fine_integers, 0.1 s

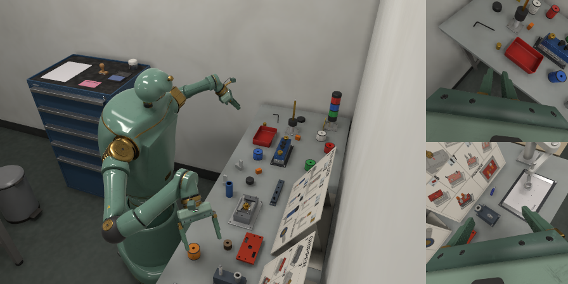R 535 -425 196, 47 -48 -74, -71 -70 0, 103. L 340 527 151, 59 27 -76, 42 -91 1, 19. Base. Camera 880 -1102 1157, -32 74 -59, 93 37 -4
53523,-42508,19624,24845,-10456,9602,10346,34005,52664,15138,-27537,-6087,-10200,1867,0,0,0

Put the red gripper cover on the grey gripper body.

53566,-42419,19643,24831,-10448,9592,10346,34049,52752,15064,-27555,-6093,-10192,1867,1910,4964,3
